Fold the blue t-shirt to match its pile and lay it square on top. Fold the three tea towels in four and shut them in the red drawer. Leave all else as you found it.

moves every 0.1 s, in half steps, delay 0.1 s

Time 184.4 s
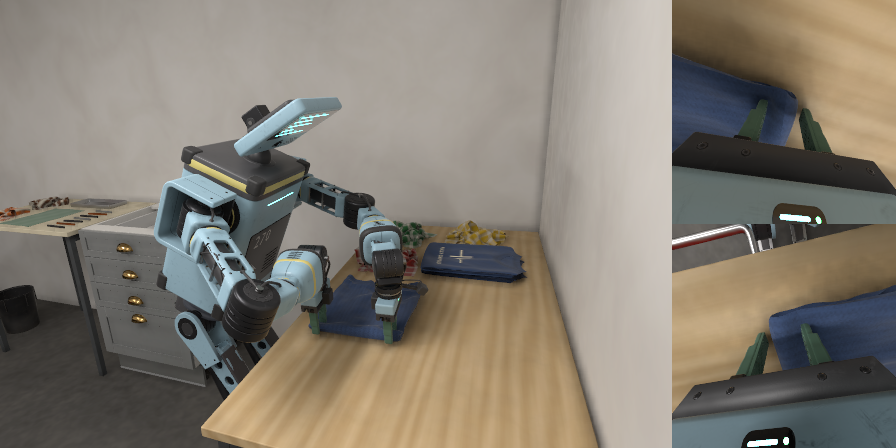C517 R479657517503600509533491594047e453600440 L527657501503600509468509406046e513587571

hold
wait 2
R500502500 L500502500
R500504500 L500504500
hold
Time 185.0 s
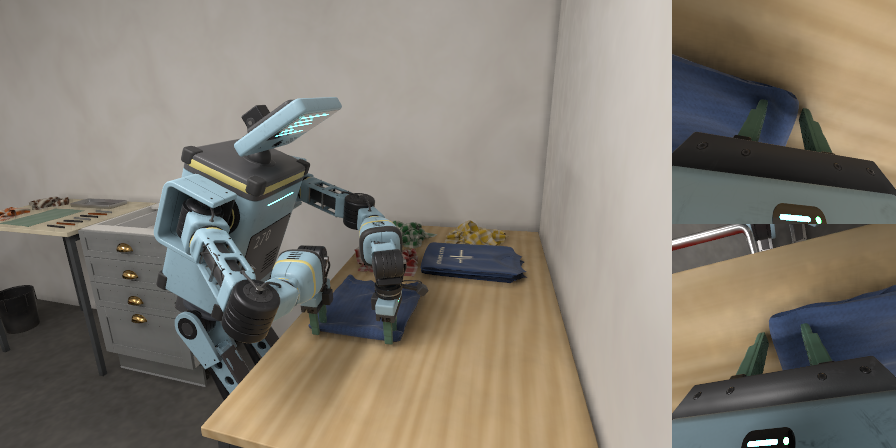C517 R479658517503600509533491594047e452601440 L527658501503600509468509406046e513588571

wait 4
L500504500
R500504500
hold
hold
R500502500500500500491 L500502500498500501491
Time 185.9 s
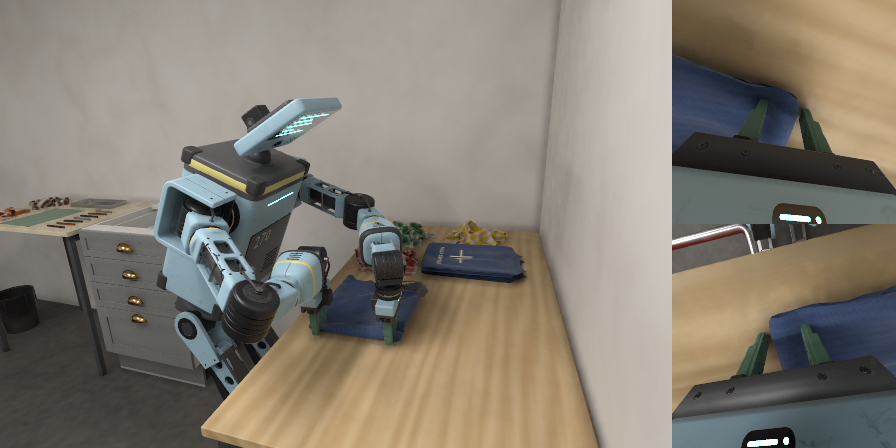C517 R479658517503600509533491594047e452601440 L527658501503600509468509406046e513588571

R502502503 L502502503
R504502507 L504502507
R502502508498500501491 L504502507500500500491
R502502508 L504502510
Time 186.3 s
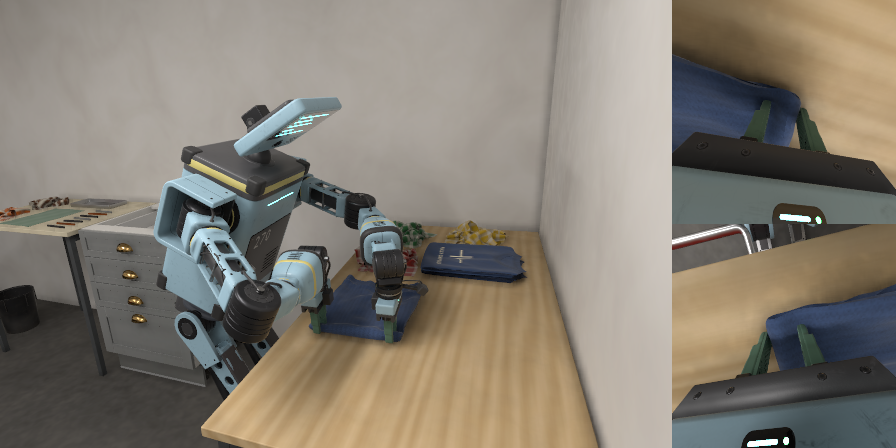C517 R480658519503600509533490594030e454601441 L528658502503600508468509406029e514588572

R504504507500500500491 L504504510501500502491
R504502510 L505502509
R504502510498500501491 L504502510500500500491
R504502507 L504504510
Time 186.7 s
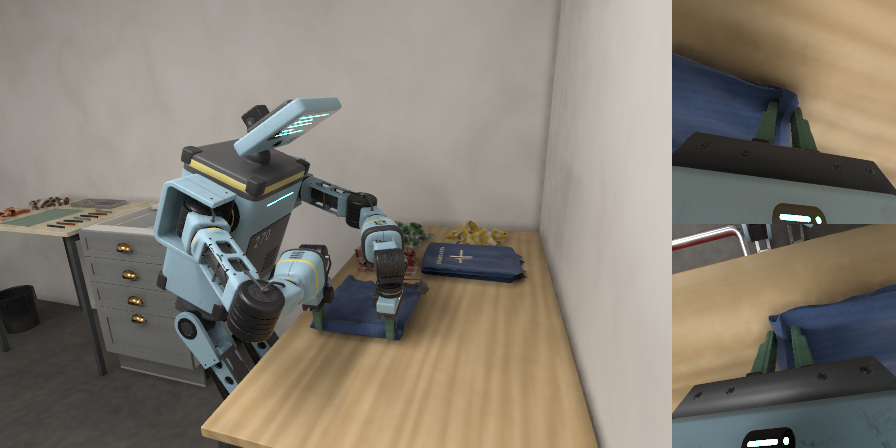C517 R480658521503600509533491594014e455602442 L528658503503600509467509406013e516588574

R503504505500500500494 L504504507500500500494
hold
R501504502500500500496 L504504502500500500496
hold
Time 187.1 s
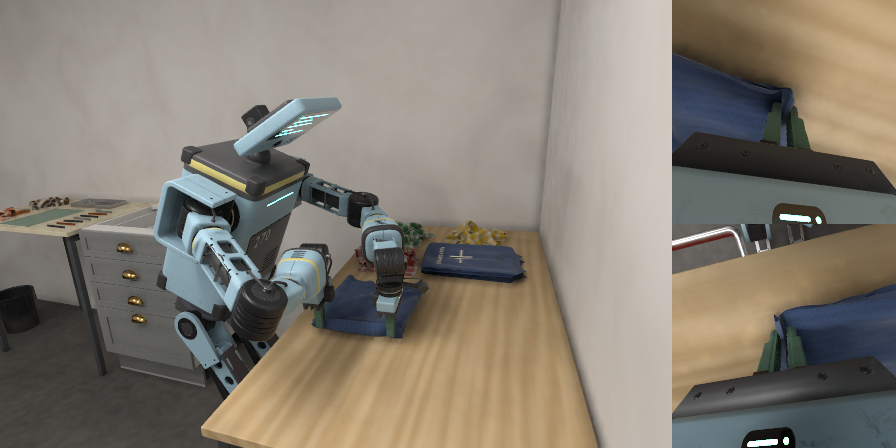C517 R480658521503600509533491594009e456602443 L528658504503600508467509406008e516588575

R500504500 L503504501500500500497
R500504500 L503504501500500500497
R500504500500500500497
R501504502500500500497
R501504502500500500497
R500504500500500500497
R500504500500498500497
R500504500501498502497
